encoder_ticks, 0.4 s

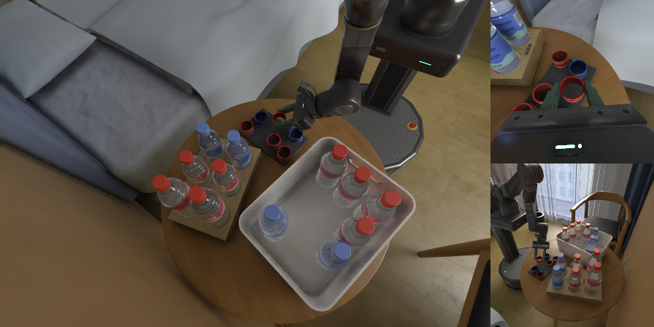R joints 20 74 111 -131 56 5, 481 -250 736, 26 -75 -61, -95 -32 -1, 47. Torso joints 483. Camera 899 -9 1450, -28 -32 -90, -54 83 -12
2270,2887,3310,554,2680,2105,47,483

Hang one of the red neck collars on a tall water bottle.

2257,2732,3346,636,2605,1984,45,483
